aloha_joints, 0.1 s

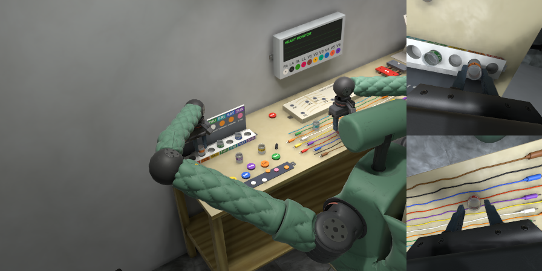R joints 134 92 -122 141 99 -98 66, 444 -430 56, 0 0 -100, 27 96 0, 45. L joints 116 28 -118 92 113 -76 40, 835 86 65, -1 0 -100, 26 96 0, 31. Torso joints 443. Base. Camera -366 1003 1279, 63 -49 -61, -68 -72 -12
[2.019, 0.491, -2.054, 1.600, 1.966, -1.319, 0.695, 0.28, 2.347, 1.602, -2.134, 2.465, 1.720, -1.718, 1.150, 0.41, 0.443, 0.000, 0.000, 0.000]

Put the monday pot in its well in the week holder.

[2.007, 0.488, -2.069, 1.605, 1.956, -1.296, 0.698, 0.24, 2.323, 1.610, -2.148, 2.471, 1.688, -1.698, 1.147, 0.26, 0.443, 0.000, 0.000, 0.000]
